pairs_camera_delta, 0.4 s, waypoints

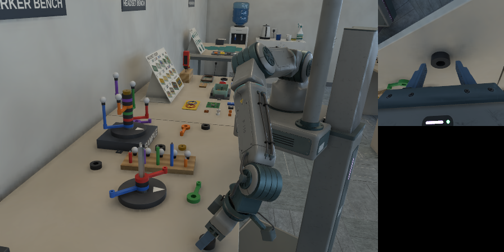R 48 270 760, -44 69 57, -53 32 -79, 61. Base. Camera 563, 3 -93 -37

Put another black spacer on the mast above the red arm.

position x=-1 y=+12 z=+4 rotation rx=-0.1 ry=-0.1 rz=+0.0 | base forward=+0 left=+0 turn_left=+0.0
